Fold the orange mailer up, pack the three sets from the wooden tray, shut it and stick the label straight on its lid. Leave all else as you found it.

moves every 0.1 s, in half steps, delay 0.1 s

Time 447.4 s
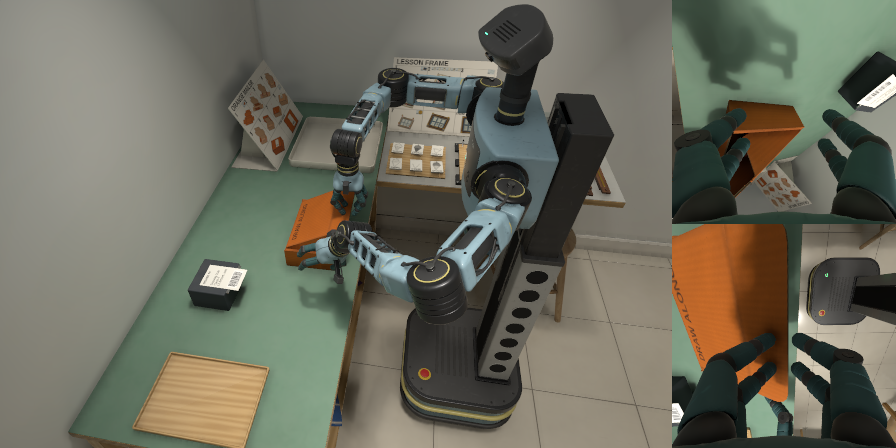C543 R504715494503600500598497482016t519484631i519516631m481516631r481483631e539655562 L480728455459583537409466477079t519548631i519453631m481453631r481548631e541656372

R513522488 L452506545460562447500
R514522486 L454522573476542441500
R512522486498500502500 L471542595489524451500
R511518488 L488550586498512470500
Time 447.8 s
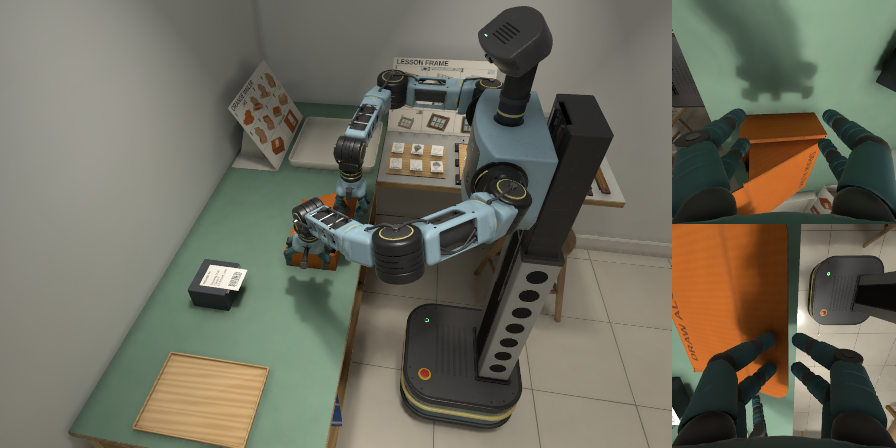C543 R506719492501600500598499482016t519484631i519516631m481516631r481484631e539656561 L473730461494597524401490514079t518548631i519452631m481452631r481548631e526651389

R509512493 L500548557500504486500
L504536526
L505522507500500500500
hold
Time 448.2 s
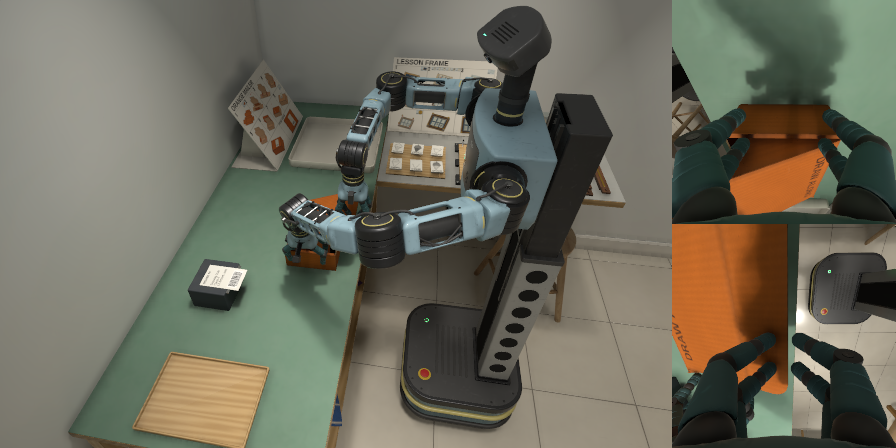C543 R507721491500600500598500482016t519484631i519516631m481516631r481484631e538657560 L473737470504597524402500517079t519548631i519452631m481452631r481548631e519656403

hold
R502500502
Rt499500499
hold
L502500500
L502506500
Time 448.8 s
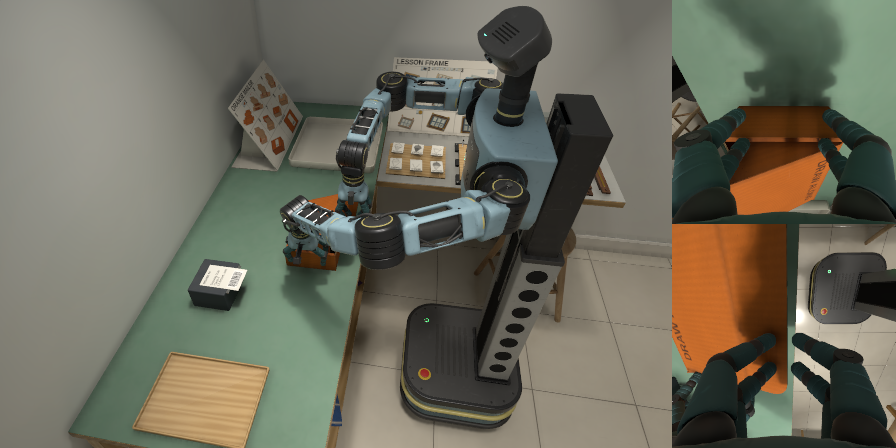C543 R507721491500600500598500482016t518484630i519516631m481516631r481484631e539657560 L473738470504597524402500517079t518548631i519452631m481452631r481548631e519657404

Rt501500501 L502512500
L502516502
L502516502
L502516502
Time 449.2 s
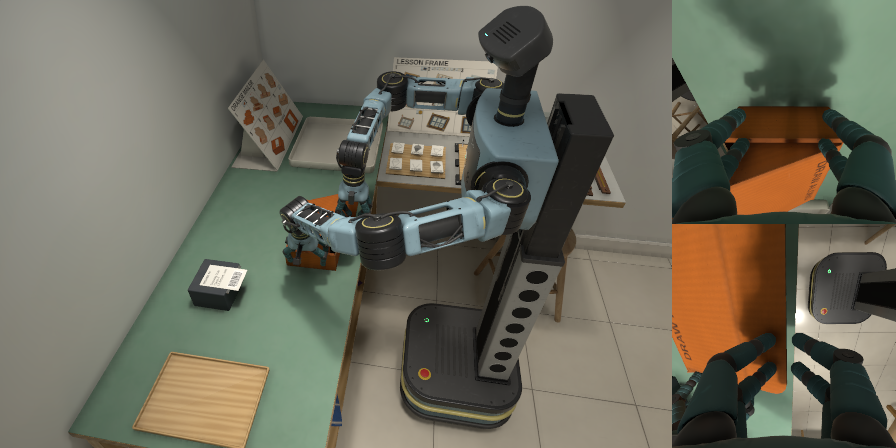C543 R507720491500600499598500482016t519484631i519516631m481516631r481484631e539657560 L473739470504597525401500517079t519548631i519452631m481452631r481548631e519657404

hold
hold
R508526501501500504500 L502518500m500500501
R516552502503500508500 L502520500
R522572501504500516500 L504522499r500500501
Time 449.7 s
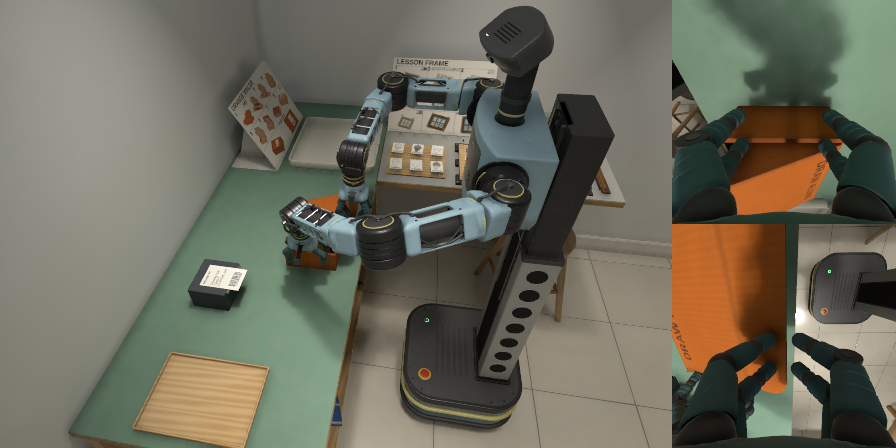C543 R507721491500600500598500482016t519484631i519516631m481516631r481484631e539657560 L473739470504597525401500517079t519548631i519452631m481452630r481548631e518658404

R520576501503500520500
R516574500504500528500
R514568500504500532500
R512558498505500540500 Lm500501502
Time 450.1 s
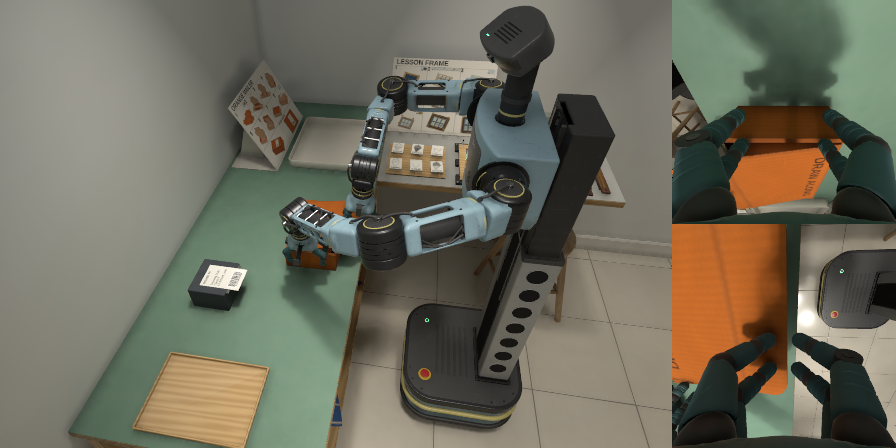C543 R510733491490599502598511482016t519484631i519516631m481516631r481484631e539662561 L473739470504597526401500517079t519548631i519452631m481452630r481548631e519658404

R508548499507500548500
R504540499509498553500
R502538500510498557500t499499499
R498538500510500559500 Lr500500501
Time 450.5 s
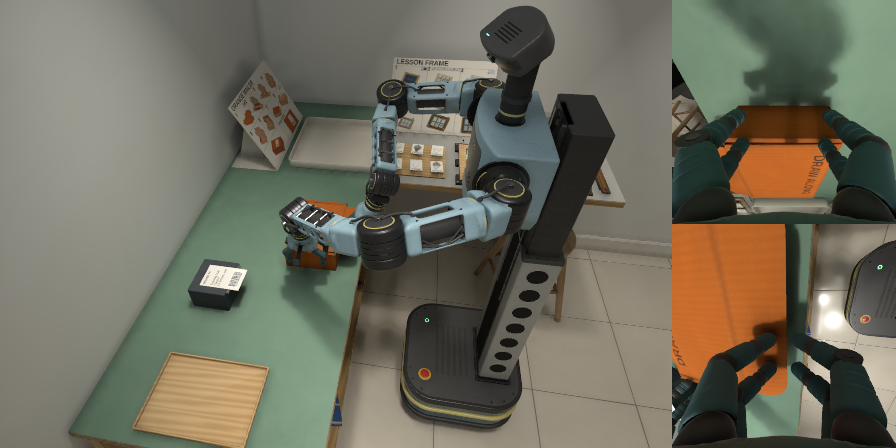C543 R511741491466594506592535484016t519484631i519516631m481516631r481484631e539664559 L473739470504597526402500517079t518548631i519452631m481452631r481548631e518658404

R494538501508500559500r500501500
R490536501508500557500e497528448 L502524500m500500501
R486532502509500553500t501501501
R486526502509500547500
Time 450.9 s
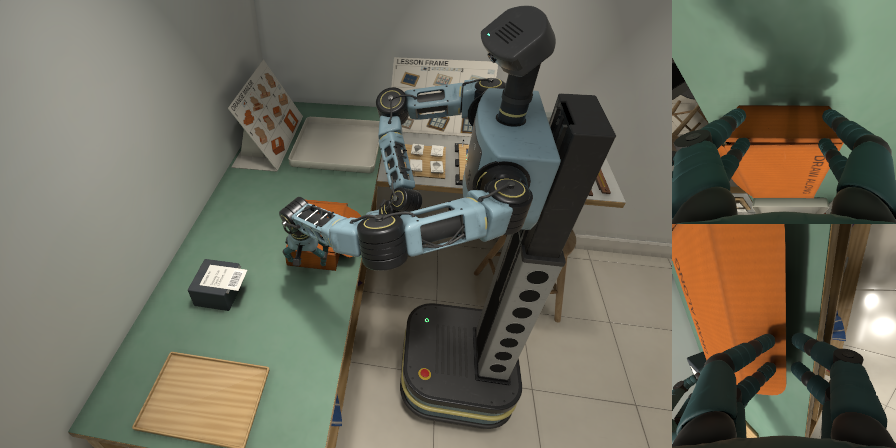C543 R510745491438577511576563486017t518483630i519516631m481516631r481483631e538668552 L473739470504597526402500517079t519548631i519452631m481452631r481548631e518658404

R486522500507500537500
R488514502504500526500
hold
Lm500499501
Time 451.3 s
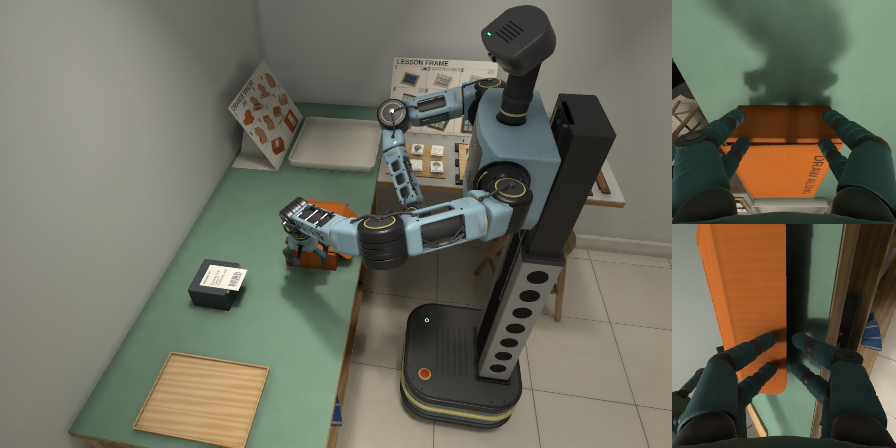C543 R509748491422560514560580489016t519484631i519516631m481516631r481484631e538672545 L473739470504596526402500517079t519548631i519452631m481452631r481548631e518658404

hold
hold
R488502504500500488500 Lr500499500
R486496504497500478500
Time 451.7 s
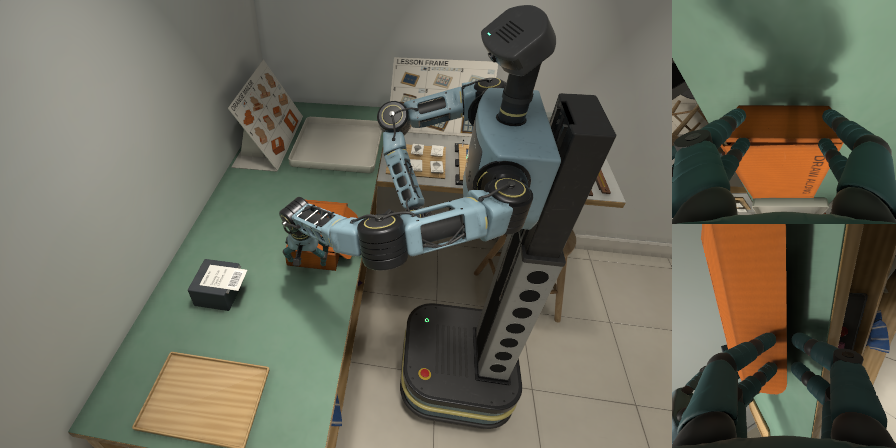C543 R509748491420558514557581489016t519484631i519516631m481516631r481484631e538673544 L473739470504596526401500517079t519548631i519452631m481452631r481548631e518658404

R484494504497500478500t499499500
R482492504t499499501r500499501
R482492504
R482492504t499496501
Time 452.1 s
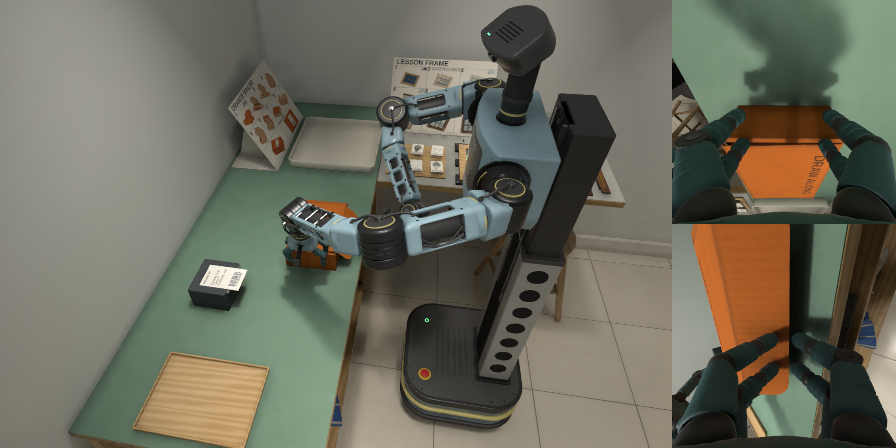C543 R508747491425565513564576489014t519486630i519516631m481516631r481487630e538670547 L473739470505596526402500517079t519548631i519452631m481452631r481548631e518658404

R484486504500500500500t500495502r500495502
R486480504501500504500t500494502
R488470504501500506500r500494502 Lm500499501
R488464504503500508500r500498500 Lr500499501
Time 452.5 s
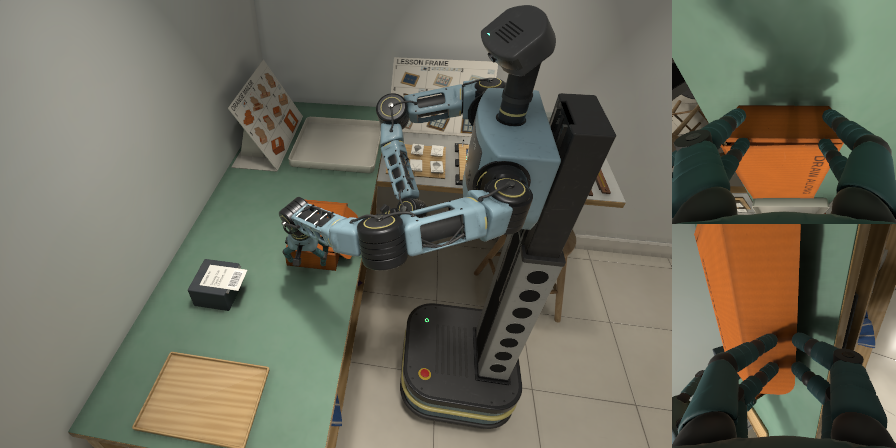C543 R507745491426566512565575489016t518484631i519517631m481517631r481485631e537669548 L473739470505596526402500517079t519548631i519452631m481452631r481548631e518658404

R488458504t500501499r500501499 Lm500499501
R484452504503502506500i500498500
R480448505t500502499i500497500m500497499
R476446505501502504500m500496499
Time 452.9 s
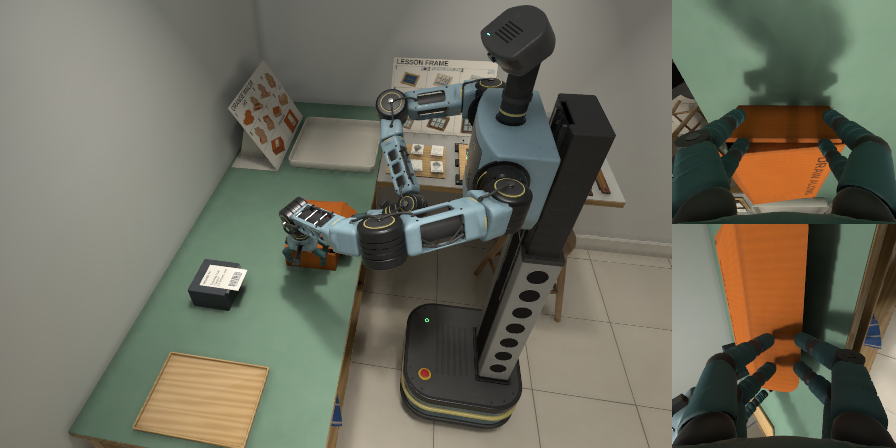C543 R506739491424563513563577490020t518483631i519519631m481519632r481483631e537665549 L473739470504596526401500517079t518548631i519452631m481452631r481548631e518658404

R473446506i500495499
R469450506501500506500m500495499
R467468507502500518500i500494499m500494498
R469490506504500532500
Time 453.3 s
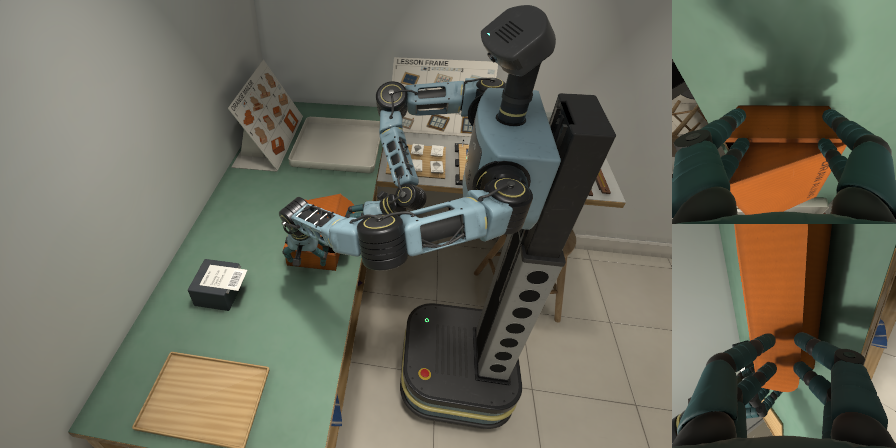C543 R503731492423562513561578489018t518484631i519518632m481518632r481484631e537661551 L473739470504596526401500517079t518548631i519452631m481452631r481548631e518658404

R473508506507500537500i500495499m500495498
R475518506507500535500m500496499
R478520505503500522500m500498500
R478516505501500506500i500499500m500501501 Lm500500501
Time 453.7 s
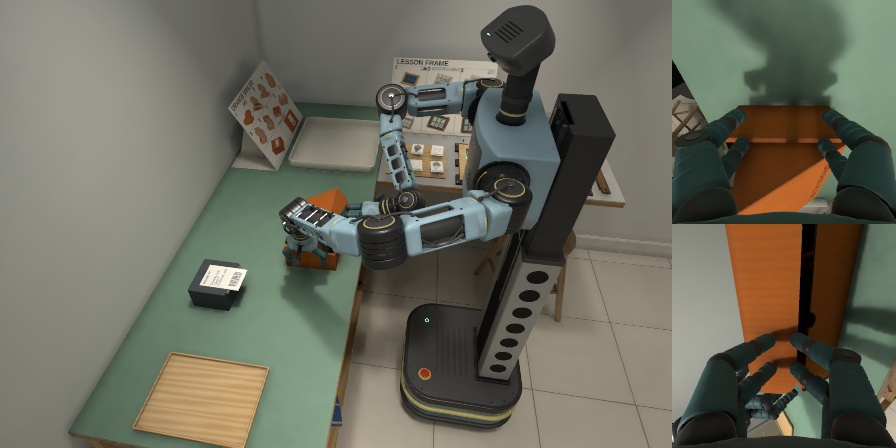C543 R499730493414548515548587492014t518484631i519514631m481514630r481484631e537662548 L473739470504596526401500517079t518548631i519452631m481452631r481548631e518658404

R482514504498502488500m500502501
R486516504496502472500i500500499e500488518
R492520503495500464500t501499501i500502500m500502500r500499501e501486524
R496522503495500460500e502488526
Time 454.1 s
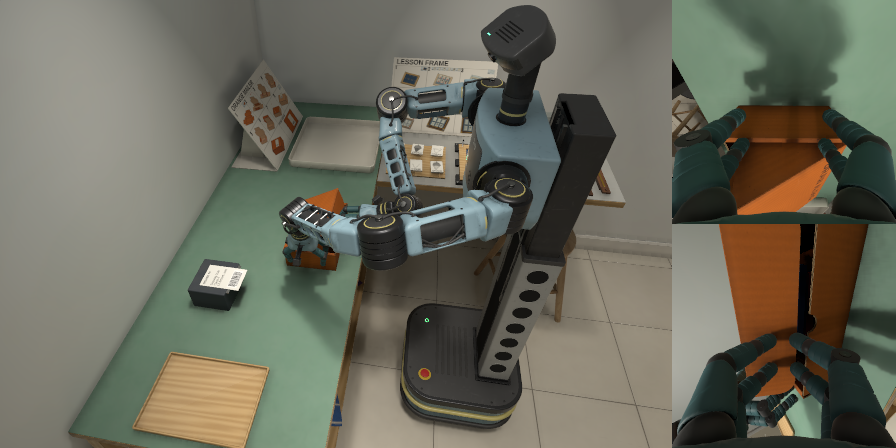C543 R497733493414549515549587492012t518485630i519513630m481515631r481485630e537663548 L473739470504596526401500517079t519548631i519452631m481452631r481548631e518658404

R502526502495500464500i500502501e502492526
R504526501494500469500t500497501r500497501
R506526501495500476500
R506524501495500480500
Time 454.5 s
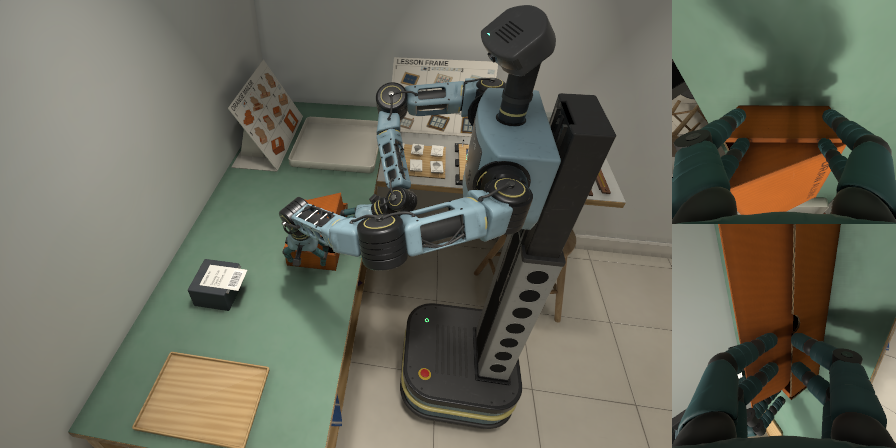C543 R498736493425565513564576489014t519486631i519515631m481516631r481486631e537662551 L473739470504596526401500517079t519548631i519452631m481452631r481548631e518658404

R504518501t500497501r500497501
Rr500496501 Lr500500501
Rt500496501
Rr500497501
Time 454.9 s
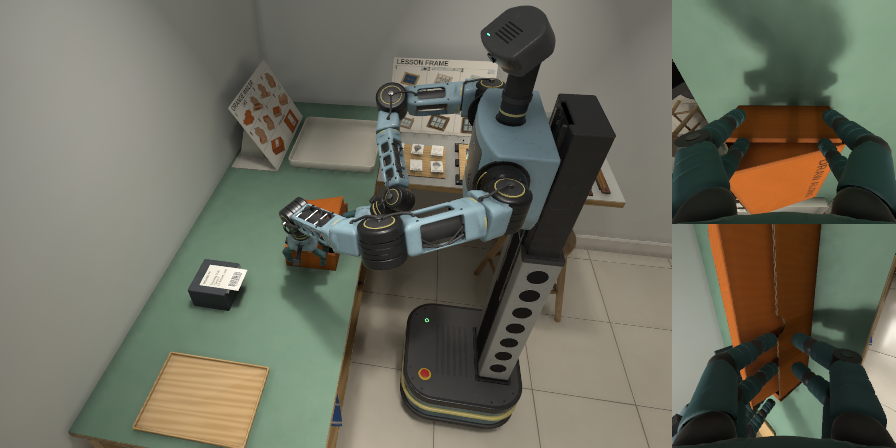C543 R500739492430571511570571488015t519485631i519516631m481516631r481485631e537663553 L473739470504596526401500517079t518548631i519452631m481452631r481548631e518658404

Rt500497501
hold
R496498503502502498500r500497501
R506478501501502492500
R514454500498500486500t500497501
R510432501497500478500t500498501r500498501
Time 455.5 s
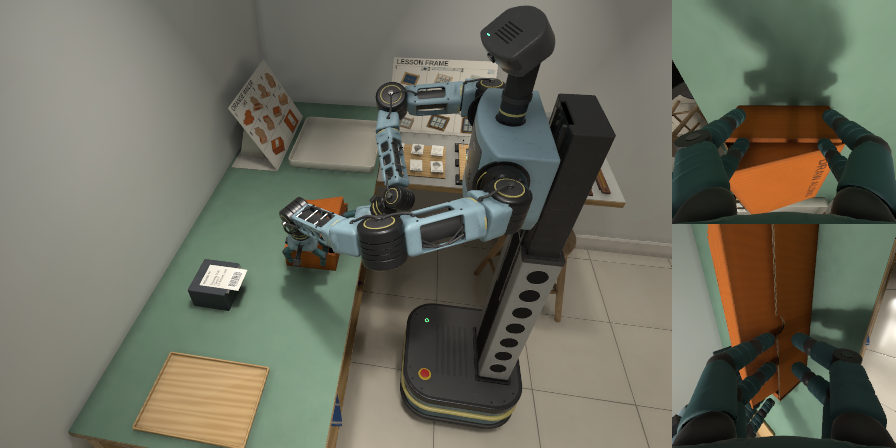C543 R501738492432572512571569488017t519482632i519516631m481516631r481482632e537662553 L473739470504596526401500517079t519548631i519452631m481451631r481548631e518658404

R496426503496500472500t500501500r500501500 Lr500501500
R469438506495500466500t500502499r500502499
R447464507493500467500t500502499
R452508507494500471500
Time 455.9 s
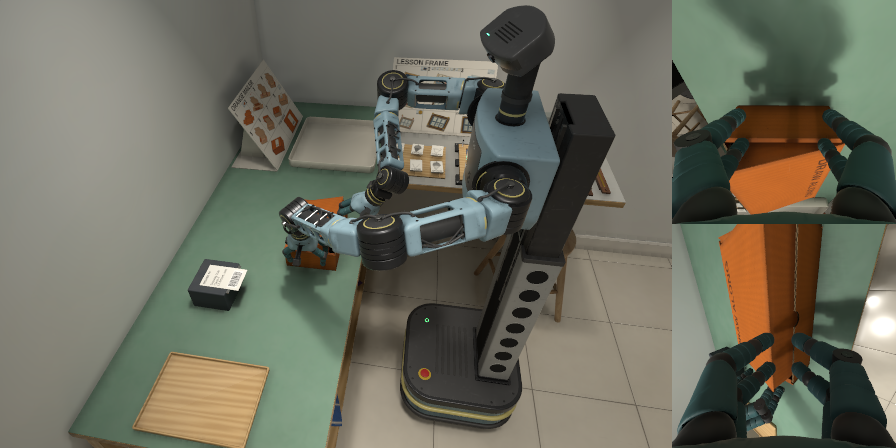C543 R500728493444582510581557486017t519483631i519516631m481516631r481483631e538656558 L473739470504596526401500517079t519548631i519452631m481451631r481547631e518658404

R470544504495500478500t500501500r500501500 Lm500501500
R490560501
R502556500
R504548499 Lm500501501r500501501
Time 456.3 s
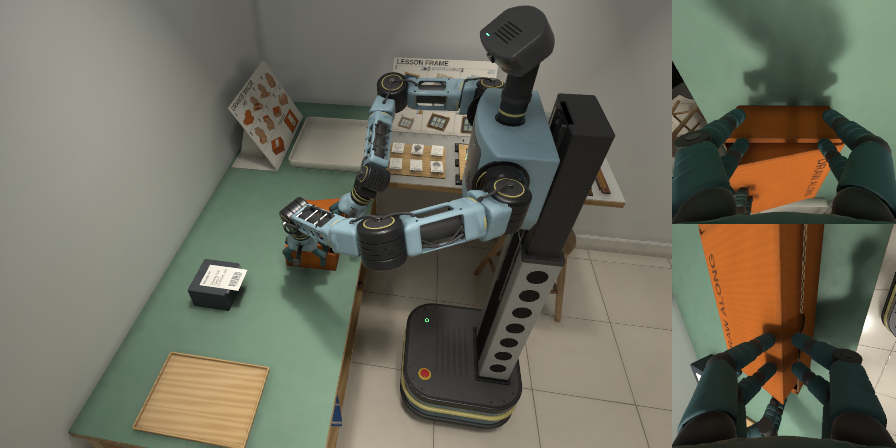C543 R495733493454588508587547485016t519484631i519516631m481516631r481484631e538658559 L473739470504596526401499517079t519548631i519452631m481452630r481548631e519658404

R504540501
R502528502
Lm500501502
hold
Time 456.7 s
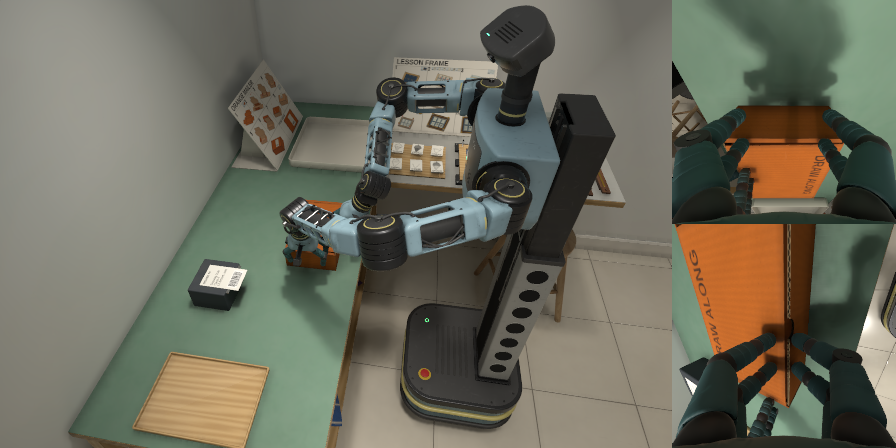C543 R496739493454588508587547485016t519484631i519516631m481516631r481484631e538661558 L473739470504596526401499517079t519548631i519452631m481452630r481548631e519658404

hold
hold
R498476500t500495500i500504500m500504500r500495500 L500480500t500488500i500512500m500513500r500489500
R498450502t500494500r500494500e501488506 L497440496495500505500m500512500r500488500e503464492
R495428507t500496500r500496500e502454516 L491420493495498519500t500488500i500512500m500512500e511448474
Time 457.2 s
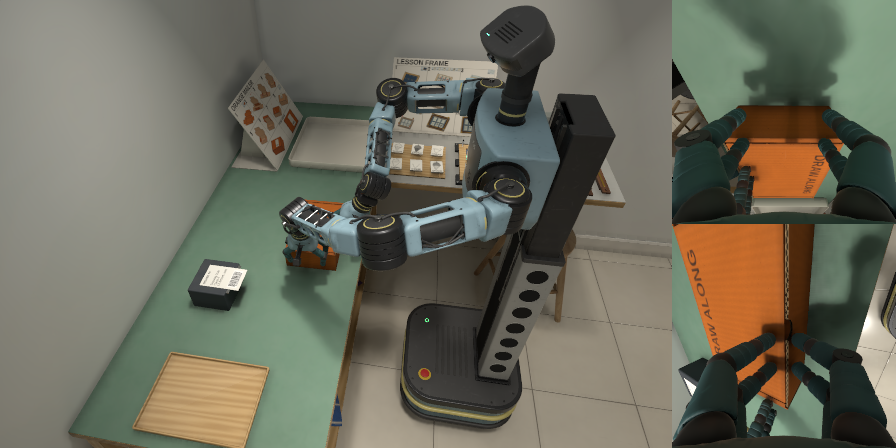C543 R496739493454588508587547485018t519483631i519516631m481517631r481483631e538661558 L473739470504597525401500517074t519545631i519454631m481453631r481548631e519658404

R494420517496504499500t500499500r500499500 L490420487497496537500t500488500i500512500m500512500r500489500e517442461
R487430534487514496500t500501500 L490442483497496553500t500488500i500512500m500512500r500488500
R476444548477528491500 L487460482497494563500t500488500i500512500m500512500r500488500
R464462563470536488500 L483472482497494567500t500495500i500505500m500507500r500489500
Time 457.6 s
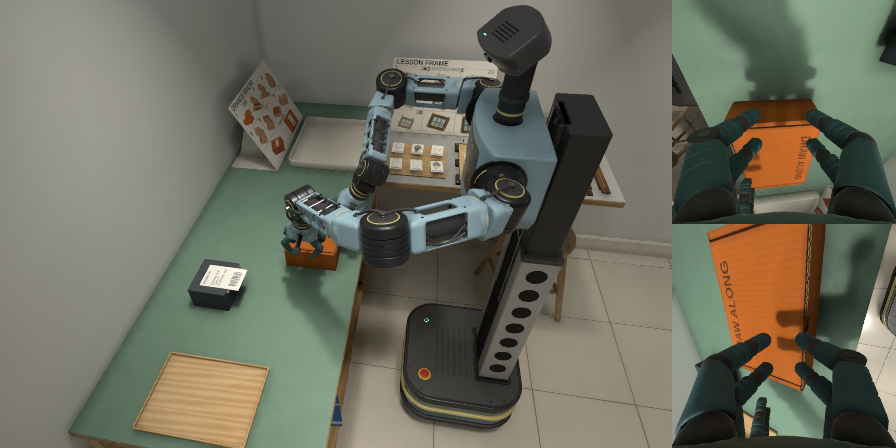C543 R495728495455589507587546482024t519479631i519520631m481520631r481479631e539655562 L470727468489597523402485516042t519528631i519470631m481469631r481532631e521650398

R459474572468540486500 L481480482497494569500t500496500i500505500m500506500r500494500
R458482574468540486500 L481484482498494571500i500503499m500503499r500497499
R460484576468540486500 L481486482498494571500t500493498i500511497m500510497r500491497
R460486576468540486500 L481490482498494573500t500498499i500504499m500504499r500496499
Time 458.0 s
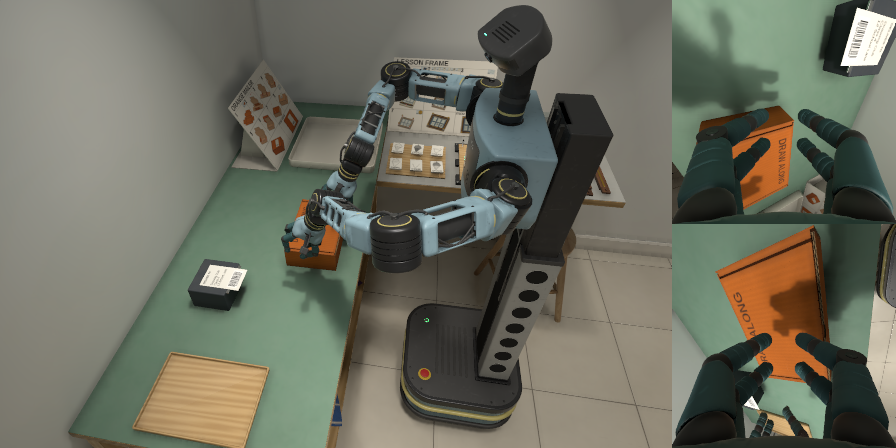C543 R489723506462592500584535458024t519480631i519520631m481520631r481479631e543655572 L466724465454586520414451513028t519522631i519477631m481477631r481523631e525646391

R460486576468540486500 L477494481500494573500t500501501i500500501m500500501r500500501
R458486576468540486500 L471498478499494569500t500503501
R458486576468540486500 L461504469500494561500
R458488576468538486500 L443520451500496542500r500501500
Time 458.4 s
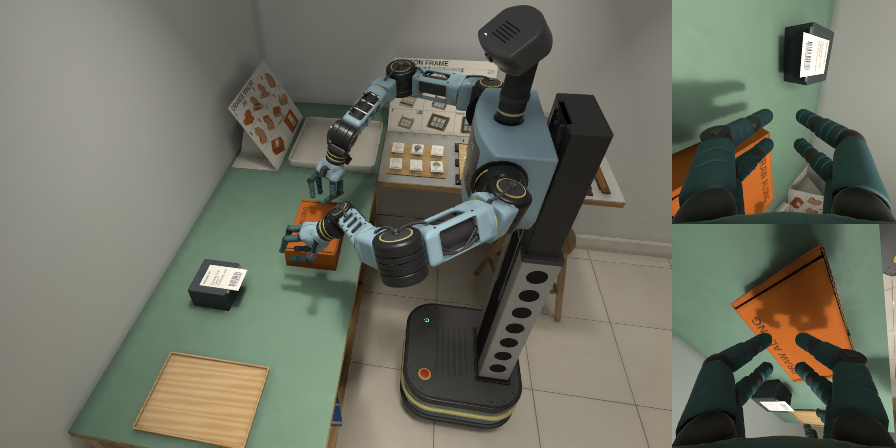C543 R482720517468594491574519435024t519480631i519520631m481520631r481480631e548657581 L462722461424563518438422511024t519520631i519480631m481480631r481520631e526653388

R461488572470536488500 L425538436
R473490552477528491500 L413554425
R484494530487516496500 L413562423e495524509
Re498494502 L438548442e495520511
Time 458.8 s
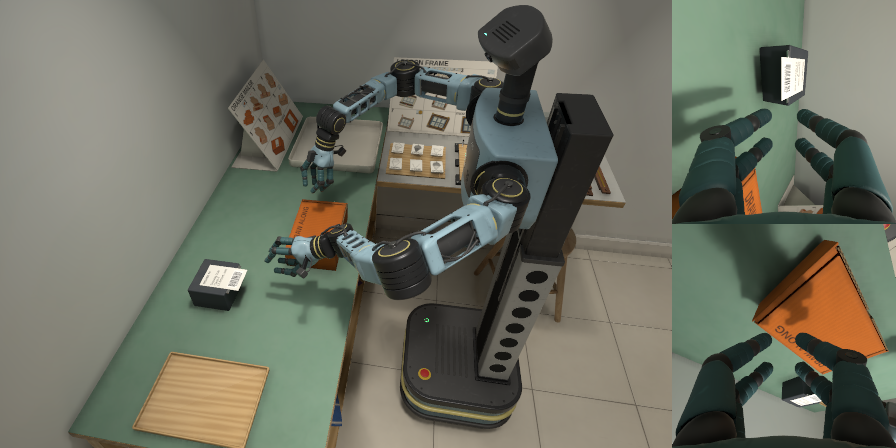C543 R476719528472594481560502420024t519480631i519520631m481520631r481480631e552659585 L450727453414548517453412509025t519521631i519479631m481479631r481521631e527659386

L465528464
hold
hold
L500498500
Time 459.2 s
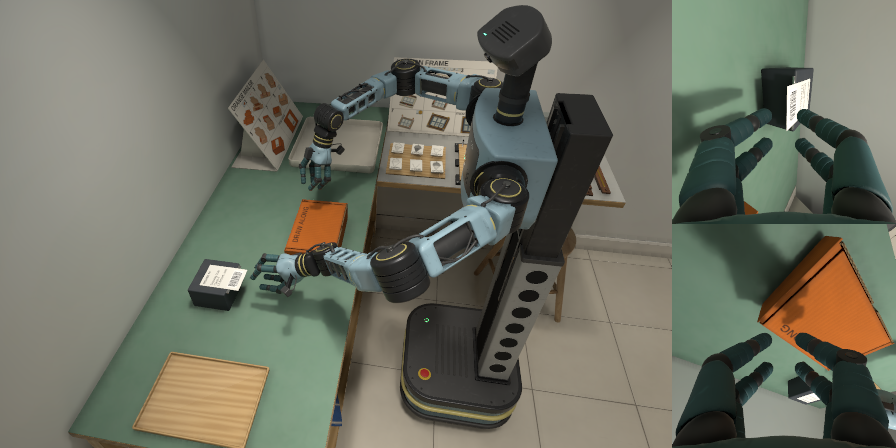C543 R475718530472594480558500418024t519480631i519520631m481520631r481480631e552658586 L442733446414548517453412510025t519521631i519479631m481479631r481521631e527661387

hold
hold
hold
L500498500
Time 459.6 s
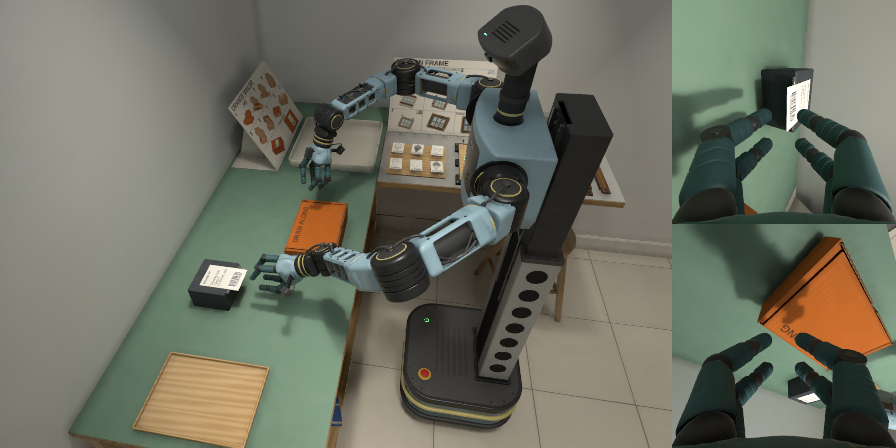C543 R475718530472594480558500419024t519480631i519520631m481520631r481480631e552658586 L442733446414548516453412510025t519521631i519479631m481479631r481521631e527661387

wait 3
L486504504
L473510508
L461514509502500502500
L457516510
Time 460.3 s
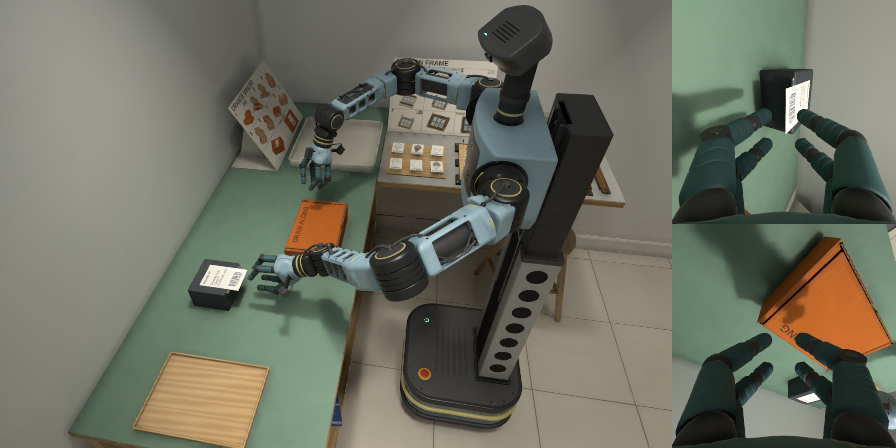C543 R475718530472594480558500418024t519480631i519520631m481520631r481480631e552658586 L440734446414548516453412510025t519521631i519479631m481479631r481521631e526662389

L457516510
L457516510
L457516510
L459516510
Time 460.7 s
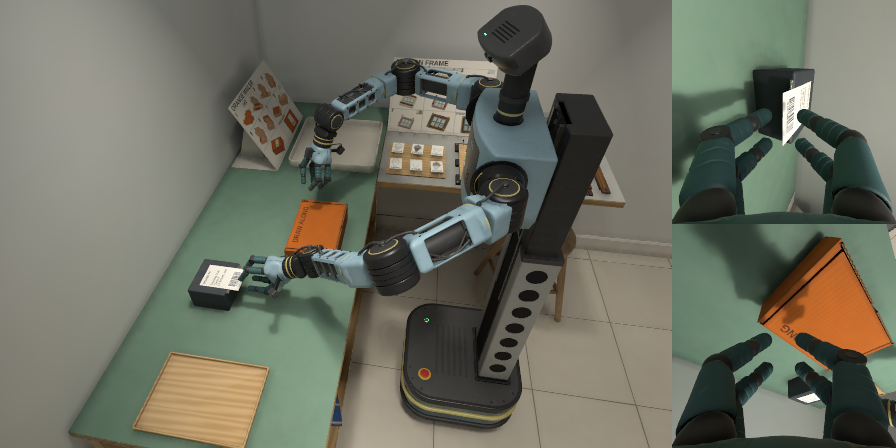C543 R475718530472594480558500418024t519480631i519520631m481520631r481480631e552658586 L433737448413547517454412509025t519521631i519479631m481479631r481521631e523665394

L471512506
hold
L496500501
Lt500495500i500505500m500506500r500495500
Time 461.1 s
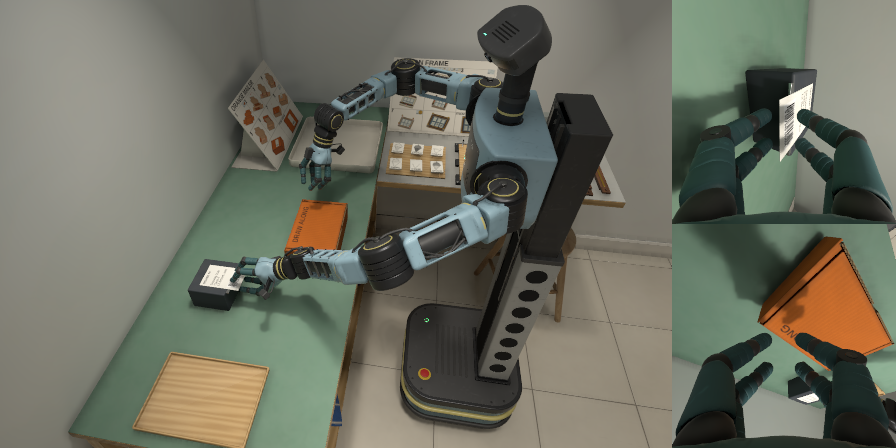C543 R475718530472594480558500418024t519480631i519520631m481520631r481480631e552658586 L427739449413547517454412509025t519521631i519479631m481479631r481521631e522667399

hold
L502498500500502500500t500495500i500506500m500506500r500495500
Lt500495500i500506500m500506500r500495500
Lt500495500i500505500m500506500r500495500
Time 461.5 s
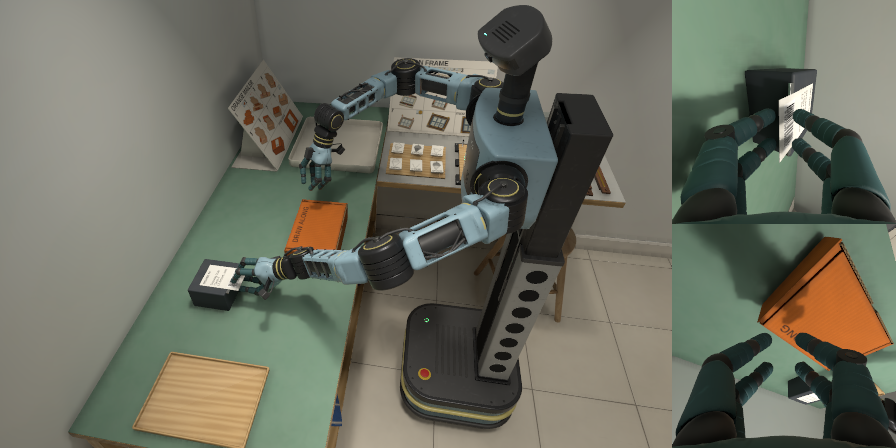C543 R475718530472594480558500418024t519480631i519520631m481520631r481480631e552658586 L427739449413547517454412509016t519516631i519484631m481484631r481517631e521668399

Lt500495500i500506500m500506500r500495500
Lt500495500i500506500m500506500r500495500
Lt500495500i500506500m500506500r500495500
Lt500495500i500505500r500495500
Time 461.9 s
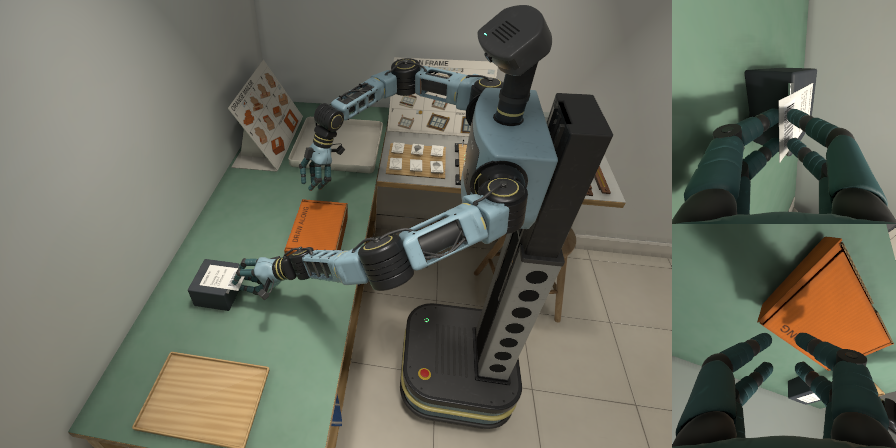C543 R475718530472594480558500419024t519480631i519520631m481520631r481480631e552658586 L427739449414547518454412509003t519510631i519491631m481491631r481511631e522667399

Lt500500499i500502500m500501500r500497500
Lt500496498i500507497m500507497r500494498
Lt500492496i500513493m500513493r500489494
L504498499t500489495i500516491m500517490r500484491
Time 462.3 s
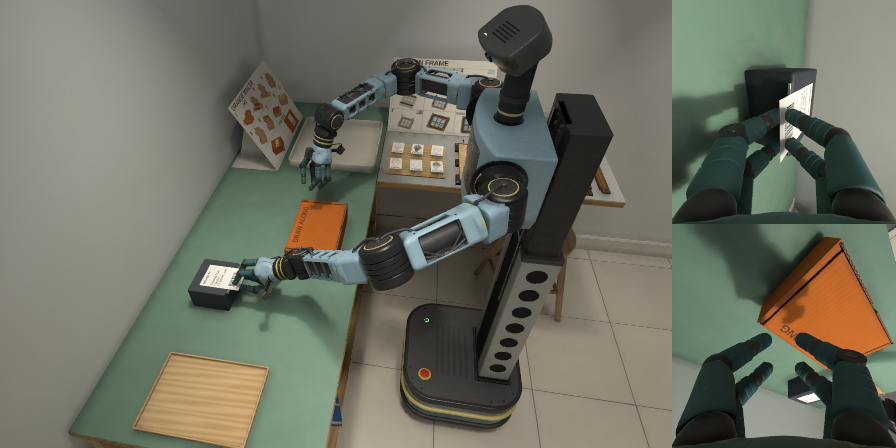C543 R475718530472594480558500419024t519480631i519520631m481520631r481480631e552658586 L427739449414547517454412509000t519508631i519493632m481493632r481509632e522667399

L510496499m500516491
L520492497m500515492
L538484495i500514493
L559474490
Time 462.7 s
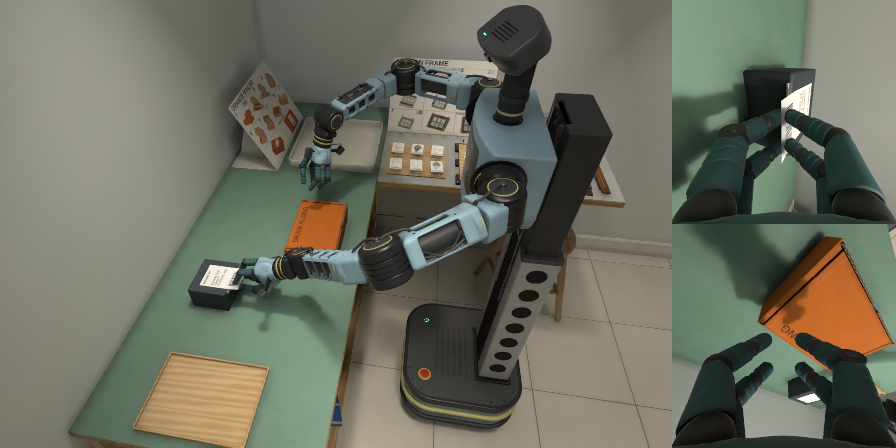C543 R475719530472594480558500418024t519480631i519520631m481520631r481480631e552658586 L427738449413547517454412509000t519507630i519495630m481495631r481508631e522667398

R506496499 L577456485
L581446485
L575430488e534452441
L567422489e537458444
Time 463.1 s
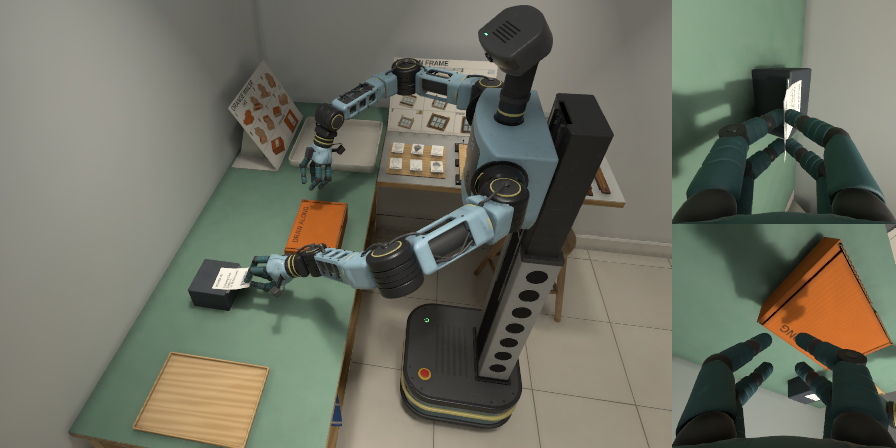C543 R475718530472594480558500419024t519480631i519520631m481520631r481480631e552658586 L437733447413547517454412509000t519507630i519495630m481496630r481507630e525663390

L548436493
hold
hold
hold
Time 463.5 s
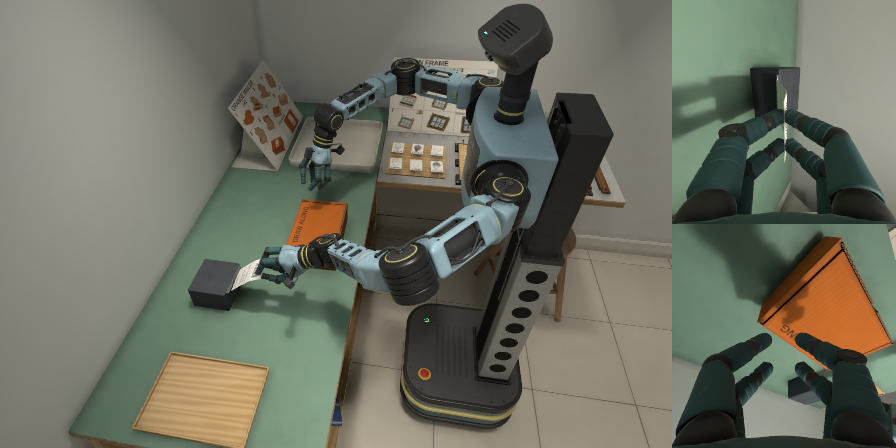C543 R475718530472594480558500419024t519480631i519520631m481520631r481480631e552658586 L445723445414547517454412509000t519507630i519495630m481496630r481507630e530657382

hold
hold
L524480529
L544464558500498500500
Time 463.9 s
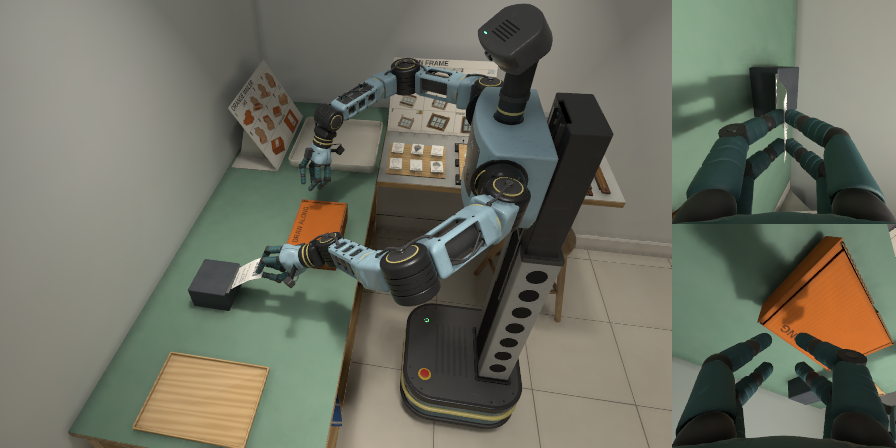C543 R475719530472594480558500419024t519480631i519520631m481520631r481480631e552658586 L446723445414547518454412509000t519507630i519495630m481496630r481507630e531657382

L562460586
L570466599
L573478605m500513494
L575488607e457502567
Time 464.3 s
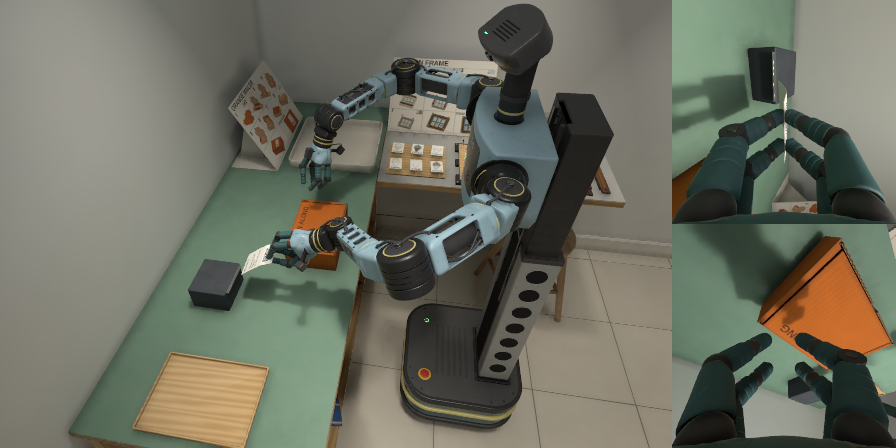C543 R475718530472594480558500419024t519480631i519520631m481520631r481480631e552658586 L453718456413547517454412509000t519507630i519495630m481496630r481507630e528656385

L577496606500498500500
L577500606
L577504606
L577504606
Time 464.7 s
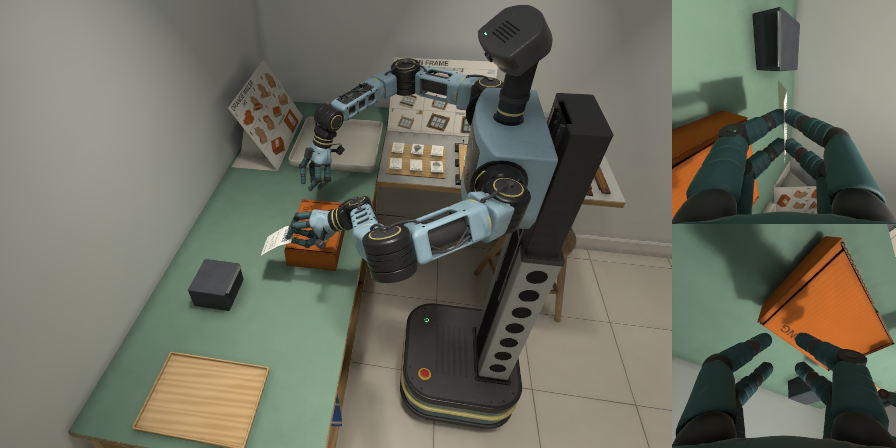C543 R475718530472594480558500419024t519480631i519520631m481520631r481480631e552658586 L465716473413547516454412508000t519507630i519495630m481496631r481507630e522657396

L577504606
L577504606500498500500
L577504606e481524612
L574506601
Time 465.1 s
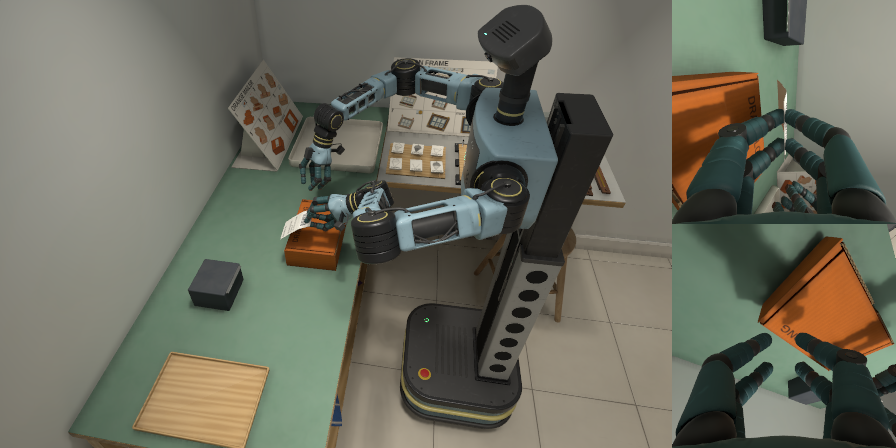C543 R475718530472594480558500418024t519480631i519520631m481520631r481480631e552658586 L477717490413547515454412508000t519507630i519495630m481496631r481507630e517661412

L554502573
hold
hold
L504500501
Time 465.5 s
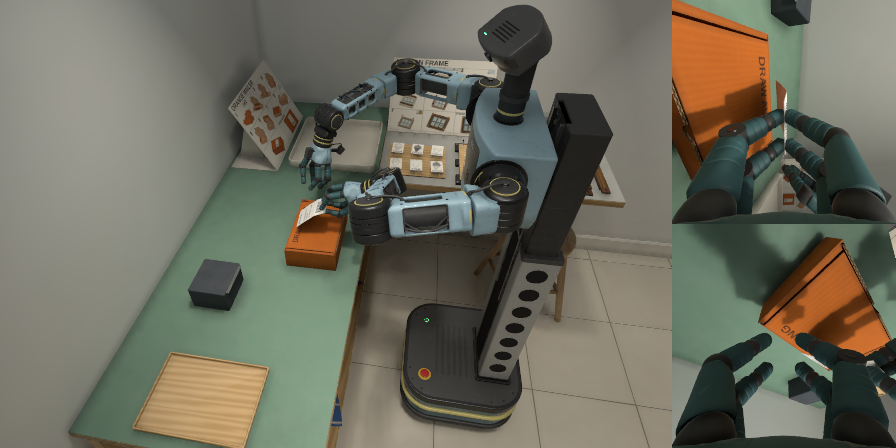C543 R475718530472594480558500418024t519480631i519520631m481520631r481480631e552658586 L487718503413547515454412508000t519507630i519495630m481496631r481507630e515664426

hold
hold
hold
hold
hold
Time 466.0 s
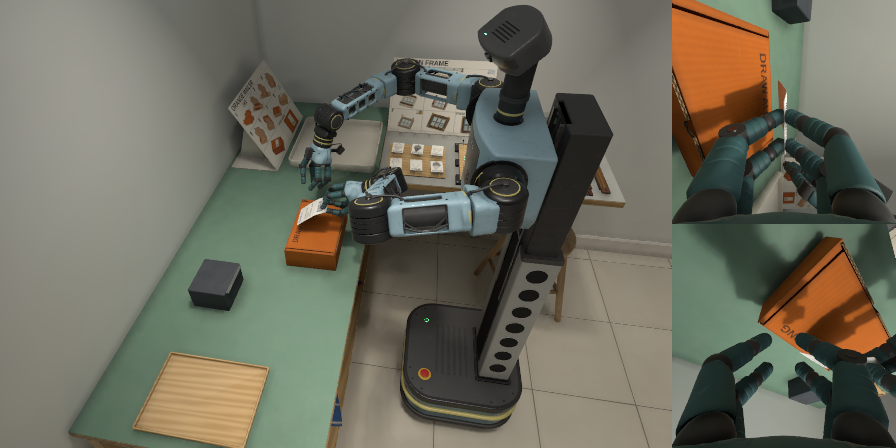C543 R475718530472594480558500419024t519480631i519520631m481520631r481480631e552658586 L487718503413547515454412508000t519507630i519495630m481496631r481507630e515664427

hold
L502500498
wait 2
L503514495
L505530495500500498500
L505544495499500496500
L508548497499500494500
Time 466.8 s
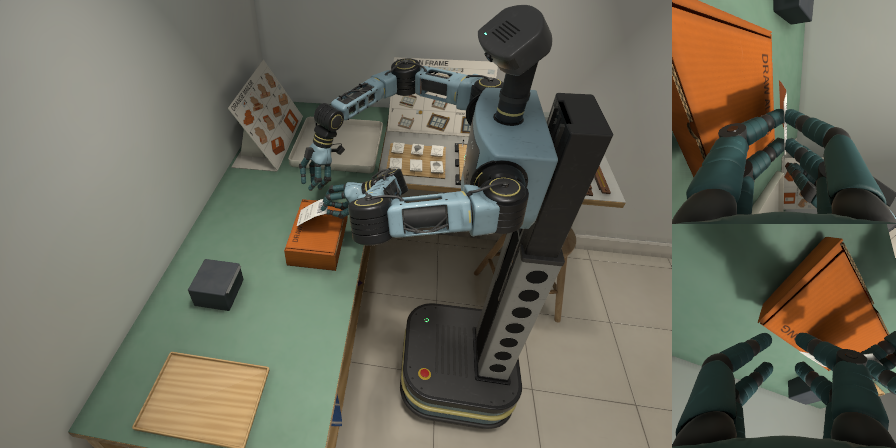C543 R475718530472594480558500419024t519480631i519520631m481520631r481480631e552658586 L487720503413547515453412508000t519507630i519495630m481496631r481507630e516665427

L510550497499500494500
L510550497499500492500
L512550496499500490500
L512546496499500490500
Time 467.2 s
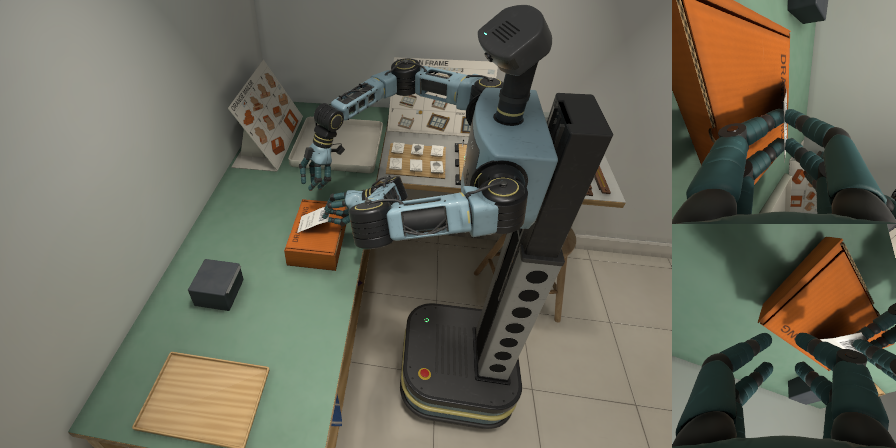C543 R475718530472594480558500418024t519480631i519520631m481520631r481480631e552658586 L488728502415550514451413509000t519507630i519495630m481496631r481507630e516669427

L510534497
hold
hold
hold
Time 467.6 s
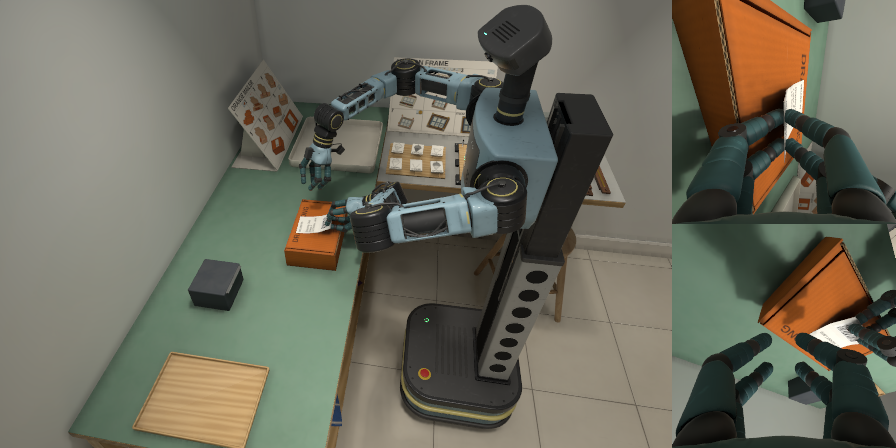C543 R475718530472594480558500419024t519480631i519520631m481520631r481480631e552658586 L489734502417554514447416509000t519507630i519495630m481496631r481507630e517672428

hold
R493508477 L504498497
R484516456 L508498497500502500500
R475524437 L510498497500504500500
